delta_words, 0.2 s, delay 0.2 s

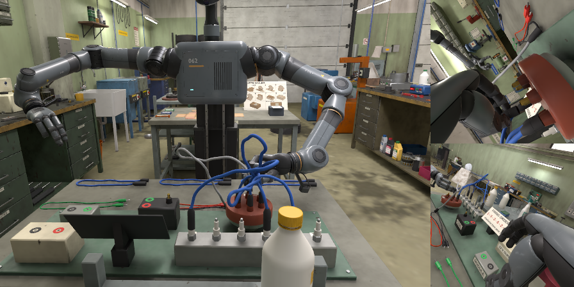R -509 244 898, 40 91 -14, 52 -35 -78, 60, tips 17 9 123, 27 85 124, 6 85 124, -13 40 67. L 96 324 736, -59 11 -80, 80 6 -59, 5, tips 14 -36 123, 24 -58 126, 6 -57 126, -14 -43 56. Base. Camera 473, 0 28 96, 100 1 0

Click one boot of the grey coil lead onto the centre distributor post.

R right 0 close 1t500500500i500501500m500501500r500500500 L down 2 away 1 tipaway 1 tipleft 1 close 5t507467485i498520492m500519490r500500500 B500500500
